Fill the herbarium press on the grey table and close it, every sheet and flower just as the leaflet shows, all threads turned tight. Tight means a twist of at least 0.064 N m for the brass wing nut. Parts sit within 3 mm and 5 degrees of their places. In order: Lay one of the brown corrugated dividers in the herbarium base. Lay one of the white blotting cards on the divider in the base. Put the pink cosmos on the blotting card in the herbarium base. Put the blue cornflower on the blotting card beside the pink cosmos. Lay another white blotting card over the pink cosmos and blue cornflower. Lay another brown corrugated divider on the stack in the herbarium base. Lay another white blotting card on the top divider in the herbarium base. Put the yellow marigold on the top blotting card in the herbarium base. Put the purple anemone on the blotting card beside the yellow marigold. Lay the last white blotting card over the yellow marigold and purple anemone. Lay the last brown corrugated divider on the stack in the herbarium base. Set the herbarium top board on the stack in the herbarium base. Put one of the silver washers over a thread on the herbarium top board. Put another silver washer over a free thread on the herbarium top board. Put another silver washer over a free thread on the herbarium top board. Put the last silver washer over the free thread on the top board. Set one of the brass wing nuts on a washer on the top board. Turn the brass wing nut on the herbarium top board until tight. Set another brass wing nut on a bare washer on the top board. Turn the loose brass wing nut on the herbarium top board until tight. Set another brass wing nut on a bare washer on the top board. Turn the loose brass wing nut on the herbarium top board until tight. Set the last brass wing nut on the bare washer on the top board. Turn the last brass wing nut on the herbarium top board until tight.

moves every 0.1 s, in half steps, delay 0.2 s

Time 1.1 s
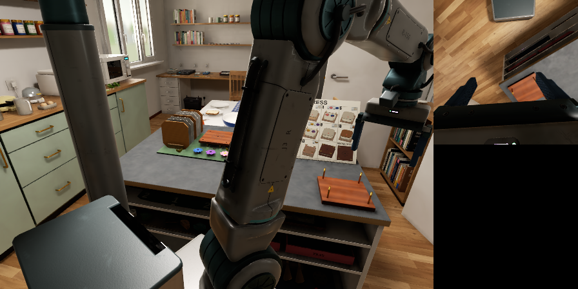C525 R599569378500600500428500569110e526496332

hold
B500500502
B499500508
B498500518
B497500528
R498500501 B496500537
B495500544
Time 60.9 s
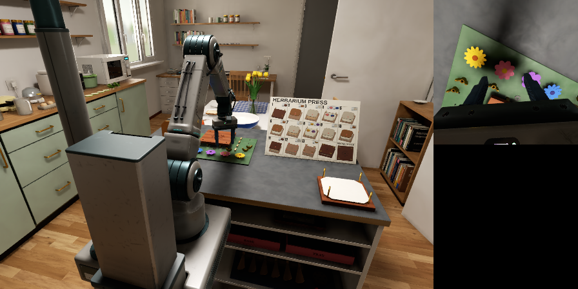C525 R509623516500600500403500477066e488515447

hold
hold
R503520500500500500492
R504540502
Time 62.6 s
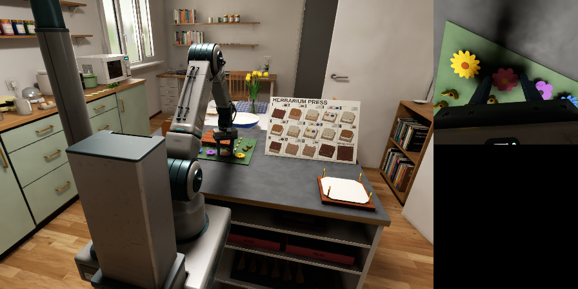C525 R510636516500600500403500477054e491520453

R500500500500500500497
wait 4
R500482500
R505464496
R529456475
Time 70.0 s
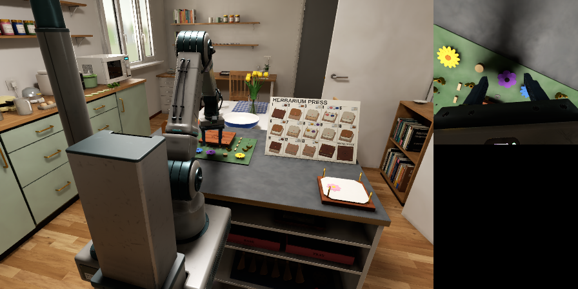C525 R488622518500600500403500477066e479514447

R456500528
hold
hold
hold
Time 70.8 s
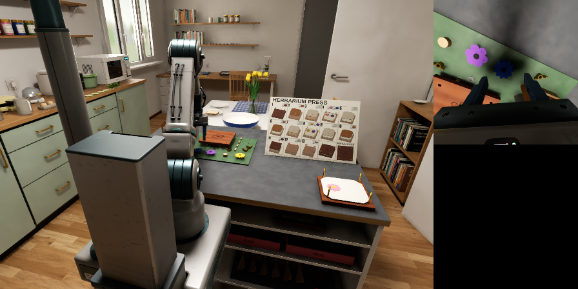C525 R475623526500600500403500477066e475517452

R505554504500500500497
R505554504
R503544500500500500497
R502530499
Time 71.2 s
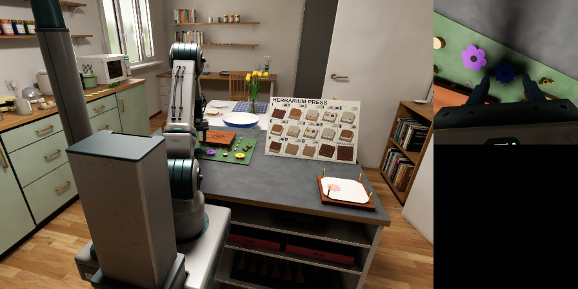C525 R476632527500600500403500477060e476521456

R500516500
hold
hold
hold
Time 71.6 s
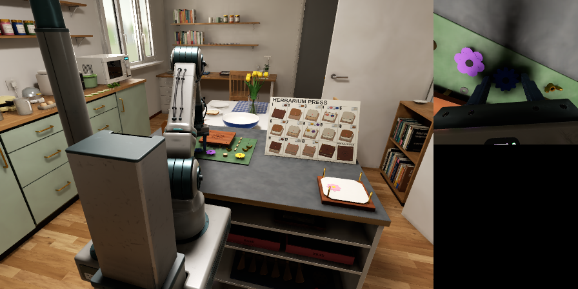C525 R476636527500600500403500477057e476523458

R500498500500500500497
R500498500500500500496
hold
R502500499500500500497
hold
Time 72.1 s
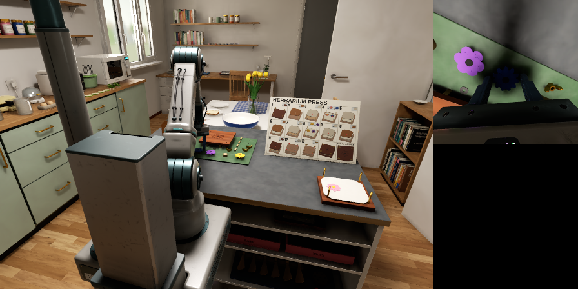C525 R476636527500600500403500477053e476523458

R500500500500500500497
hold
hold
R500500500500500500496
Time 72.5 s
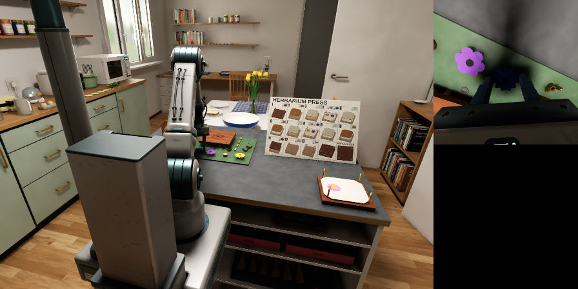C525 R476636527500600500403500477049e476523458

R500500500500500500509
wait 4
R502480499
R506462495
R534456482
R568464463
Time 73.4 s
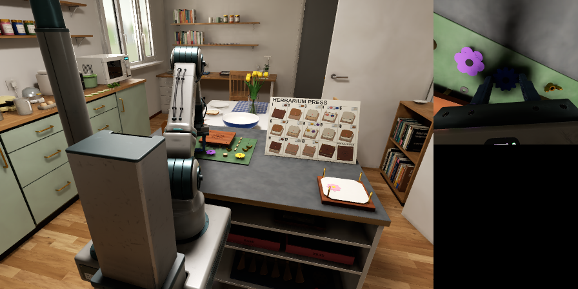C525 R476634527500600500403500477049e476521456

R600474446
R615480437
R622486432
R623486431
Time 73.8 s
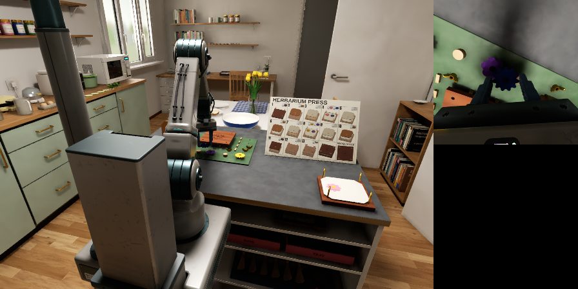C525 R491627519500600500403500477049e484515448

R623486431499498498500
R623486431
R622486432
R622486429
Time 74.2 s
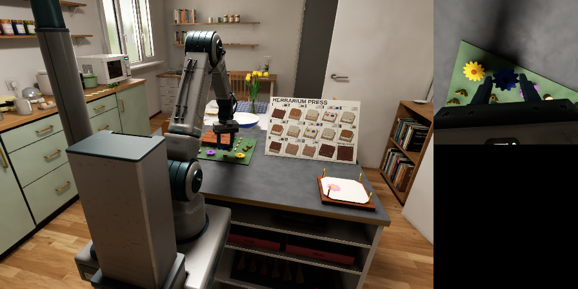C525 R517624505500600500403500476049e494510439

R622486429
R619484429500498500500
R619484429
R619486429
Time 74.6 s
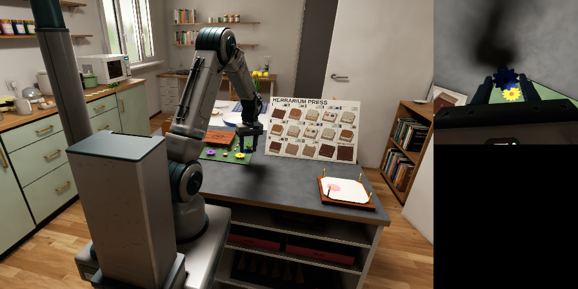C525 R542621490500600500403500476049e503509431

R621488428
R621490428
R621492428
R619496429
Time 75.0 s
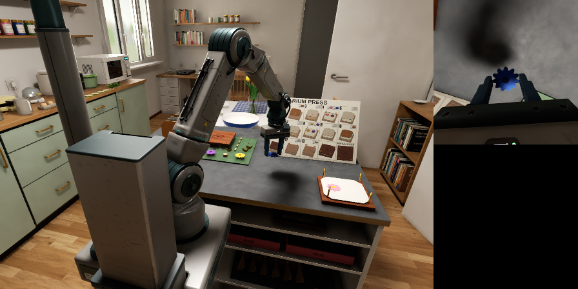C525 R566618475500600500403500475049e513511426

R618498427
R620502426
R620504426
R620508426
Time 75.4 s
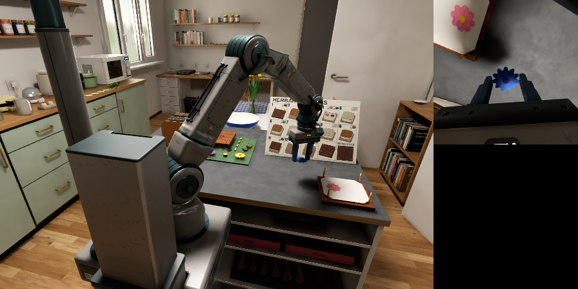C525 R591617460499600499403499475049e526517422

R620510426
R615512427
R600510436
R576506452
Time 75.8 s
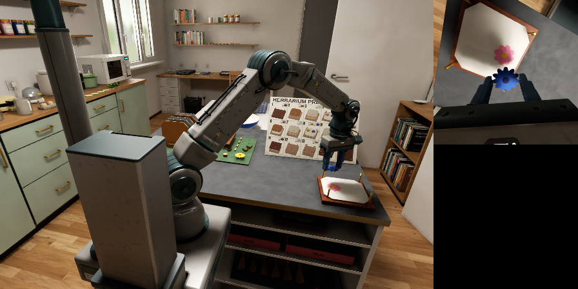C525 R615619445499600499403499475049e541529417

R542504473
R516502491
hold
hold
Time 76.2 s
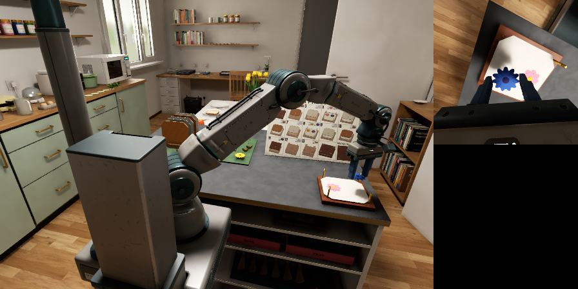C525 R629620436499600499403499475049e548536414

hold
hold
R498520501
R498542501499500498500
R498558501
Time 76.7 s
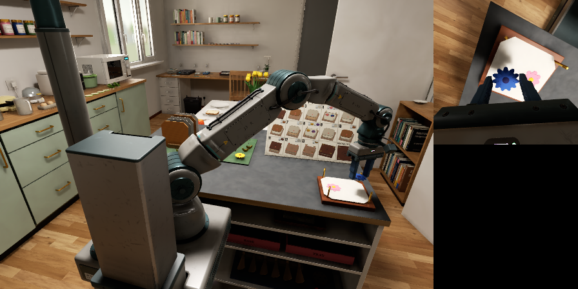C525 R629620436500600499403500475049e548536414

R498556501
R499546498
R499530498
R499514498
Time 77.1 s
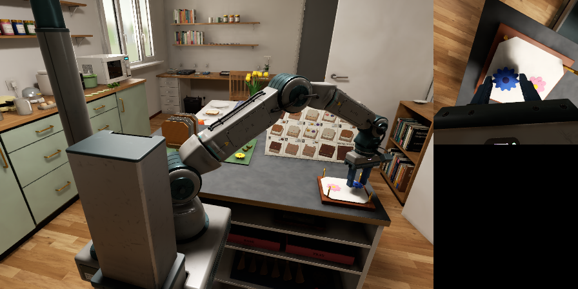C525 R628632437500600499403500475049e550540415

hold
hold
hold
R501500502
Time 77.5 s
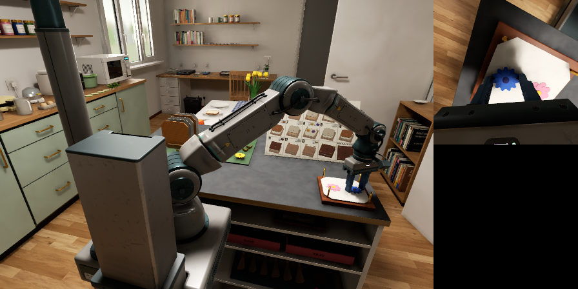C525 R628634436500600499403500475049e550540415

R503500500
hold
hold
hold
R500498500500500500511
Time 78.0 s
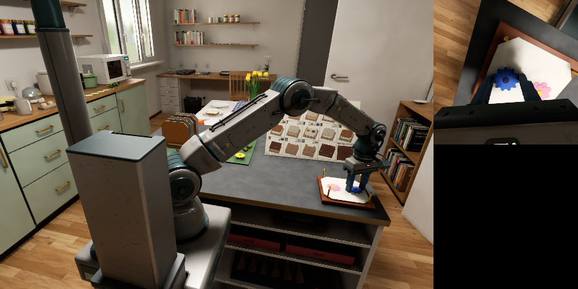C525 R629635436500600499403500475049e551541415

hold
hold
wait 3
R500478500500500500497
R497454502500500500496
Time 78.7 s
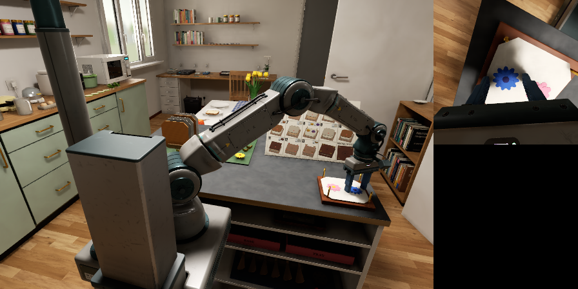C525 R629634436500600499403500475060e551541415

R478438514499496498500
R455440530500492500497e455446514
R422456549500488500500e440436520
R399470562500484500497
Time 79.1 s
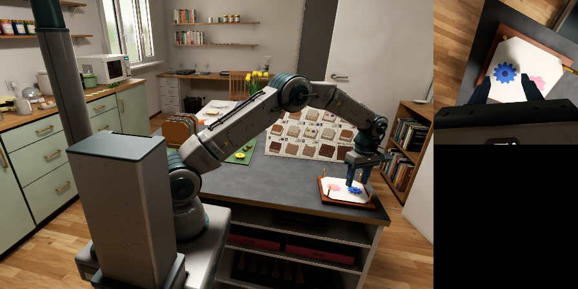C525 R626625438501600499404501473054e545533416

R385478570500480500500
R385478573500480500497
R386480572498480501500
R386482572500482503497
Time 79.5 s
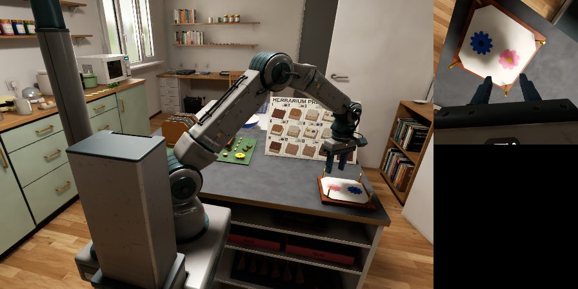C525 R606619451501600499408501462048e531520420

R386480572500482503500
R386480572501480502497
R386480572500480500500
R385480570500482500497
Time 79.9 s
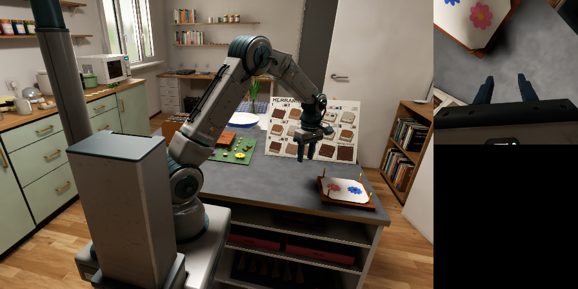C525 R582615466501600499413500450042e518512423

R385480570498482501500
R386480572500480503497
R388480571501480502500
R388480571501482502497
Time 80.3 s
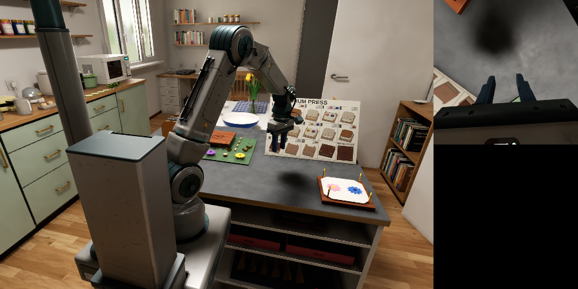C525 R559611480501600499421500439036e506508425

R385480570500482500500
R386480572500480500497
R386480572501480502500
R388480571500482503497
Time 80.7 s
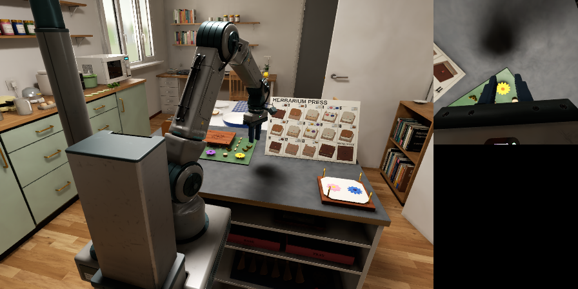C525 R535607495501600499430500428030e498506428

R386482572500482503500
R386482572500480500497
R385480570500480500500
R385480570500482500497
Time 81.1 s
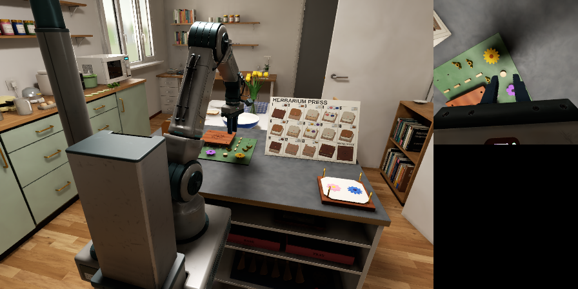C525 R512603510500600499440499420024e492507434

R386482572501482502500
R388482571501480502500
R388480571501480502500
R386480572501482502500
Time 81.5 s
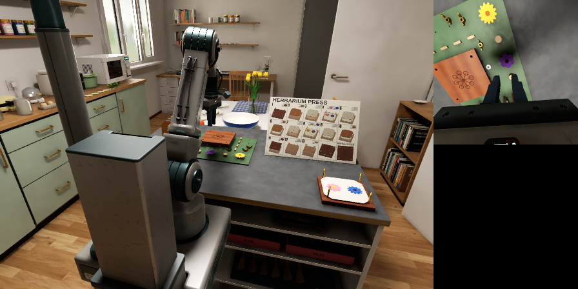C525 R488599525500600499452500412020e486512443

R386480572500482500500
R389482569500482500500
R405484560501484502500
R427488546503488500500
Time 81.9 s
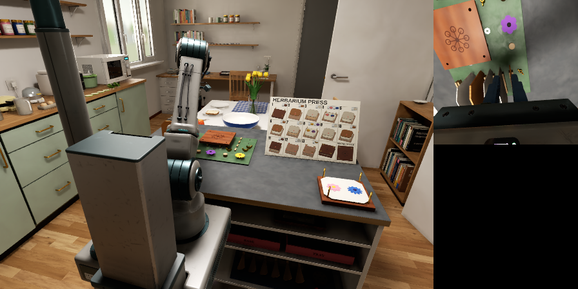C525 R465595539500600499464499407020e477521456

R461492525503492500500
R484498509
R501500502500500500500
hold
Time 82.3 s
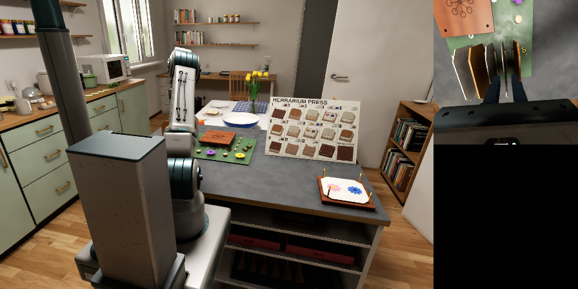C525 R452593547500600500472500404020e472527462

hold
R492514503500500500497
R485530507500500500496
R482544509
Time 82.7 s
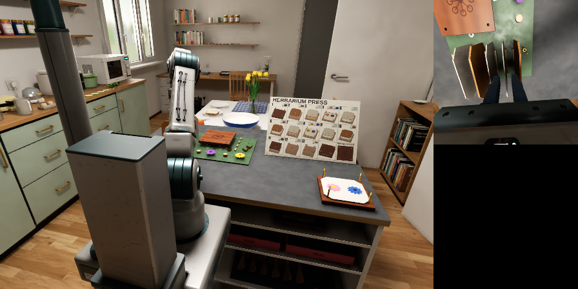C525 R452593547500600500471500404020e472527462

R485548507
R492540503
R498532501
R500516500
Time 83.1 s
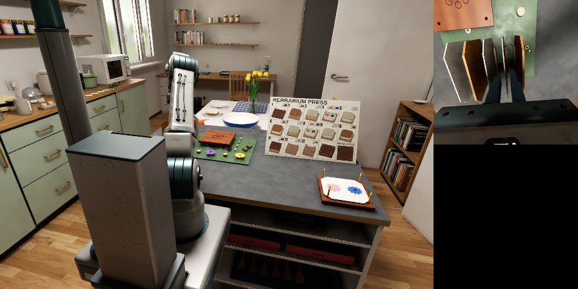C525 R449602549500600500471500404016e470531465

hold
hold
R500500500
R500500500500500500484
